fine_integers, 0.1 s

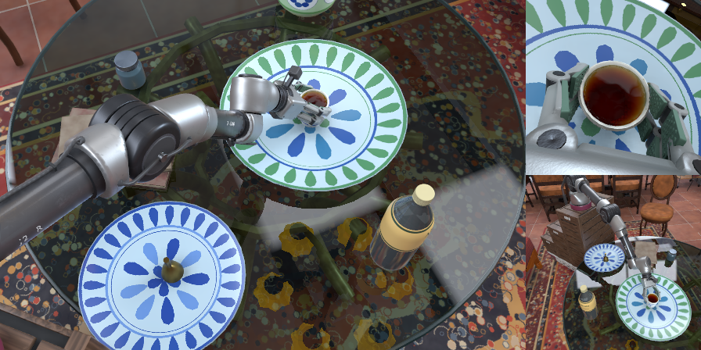R 1106 -381 67, 58 -47 -67, -63 -77 0, 71. Camera 327 -534 1104, 46 17 -87, 34 -94 -1
110637,-38147,6678,24867,-8899,11148,7129

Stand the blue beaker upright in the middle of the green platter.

110619,-38136,6647,24886,-8911,11142,10414
